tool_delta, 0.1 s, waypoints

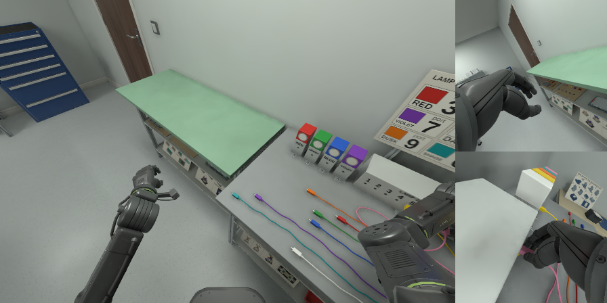R 731 608 195, 18 97 17, 72 -1 -70, 6, tips 11 30 103, 21 49 105, 5 50 104, -9 36 47, -18 35 43. L -233 497 331, 3 85 52, 48 45 -76, 21, tips 12 -23 104, 19 -57 106, 6 -56 105, -9 -34 56, -18 -32 50. Base. Head 0 48. Camera 1512, 0 74 67, 100 0 0

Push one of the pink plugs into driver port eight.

R509496502500500500494t508537476i495479490m499479488r500500500l501499501 L500500501500500500501t499500500m500500500r500500500l500500500 B500500500 E501500
